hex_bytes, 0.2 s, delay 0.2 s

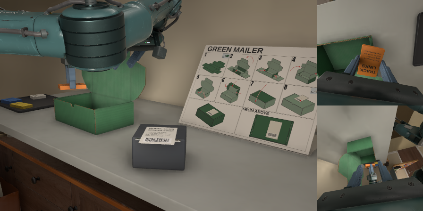R -94 75 809, -52 70 49, -69 -1 -73, 44. L -315 174 1068, 1 100 -1, -42 1 91, 56. Base. Camera 1159, 0 23 97, 100 0 0

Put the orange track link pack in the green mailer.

80080080080080080099F75D5628257EB80D638990800800800
